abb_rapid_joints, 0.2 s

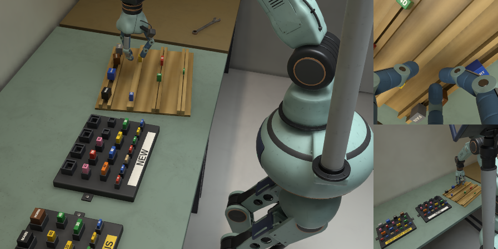R joints 16 29 93 3 50 -42, 499 -144 91, 0 1 -100, 92 40 0, 23, tips 0 -32 146, 12 6 146, -12 6 146. Torso joints 273. Base. Camera 150 1034 864, 10 -75 -65, -98 -19 7
MoveAbsJ [16.1,29.2,93.0,3.5,50.2,-41.8], vmax, fine, tool0;
g_MoveTo 23.0;
Set_thumb [0.0,-31.6,146.5];
Set_index [11.7,6.4,146.2];
Set_middle [-11.9,6.5,146.3];
Set_torso [273.1];
Set_base [0.0,0.0,0.0];

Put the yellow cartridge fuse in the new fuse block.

MoveAbsJ [20.6,32.1,89.0,3.6,51.6,-38.8], vmax, fine, tool0;
g_MoveTo 23.2;
Set_thumb [0.0,-31.7,146.4];
Set_index [11.8,6.5,146.2];
Set_middle [-11.9,6.6,146.2];
Set_base [-0.1,-0.1,0.0];
